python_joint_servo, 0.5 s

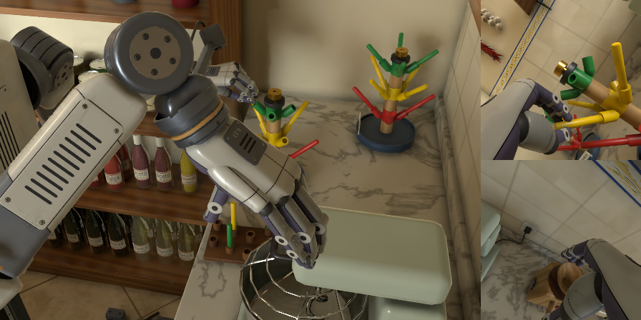R joints 103 22 -64 82 -115 102 -128, 617 -87 556, 0 0 -100, 100 0 0, 96, tips 15 -12 123, 21 106 124, 4 106 125, -13 107 122, -28 104 102. L joints -25 20 66 102 99 -51 -83, 337 639 228, 71 30 -64, -70 19 -68, 5, tips 14 -35 124, 24 -54 125, 7 -57 125, -10 -43 55, -22 -42 51. Torso joints 879. Base. Camera 740 -461 969, -28 72 -63, 93 36 -1
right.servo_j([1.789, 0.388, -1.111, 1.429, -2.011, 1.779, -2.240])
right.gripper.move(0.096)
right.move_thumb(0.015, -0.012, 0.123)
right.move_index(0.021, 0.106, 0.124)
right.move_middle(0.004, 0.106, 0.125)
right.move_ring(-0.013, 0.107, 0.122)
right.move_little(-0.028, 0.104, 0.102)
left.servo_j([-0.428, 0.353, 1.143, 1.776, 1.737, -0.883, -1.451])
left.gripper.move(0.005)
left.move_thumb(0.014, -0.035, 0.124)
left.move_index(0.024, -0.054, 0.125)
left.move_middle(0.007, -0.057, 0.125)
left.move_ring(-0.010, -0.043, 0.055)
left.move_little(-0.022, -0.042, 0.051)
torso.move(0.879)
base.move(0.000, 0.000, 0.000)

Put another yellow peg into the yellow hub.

right.servo_j([1.790, 0.388, -1.111, 1.426, -2.011, 1.779, -2.242])
left.servo_j([-0.424, 0.354, 1.137, 1.772, 1.731, -0.882, -1.451])
left.gripper.move(0.000)
left.move_thumb(0.018, -0.056, 0.117)
left.move_index(0.022, -0.046, 0.121)
left.move_middle(0.006, -0.047, 0.121)
left.move_ring(-0.010, -0.044, 0.055)
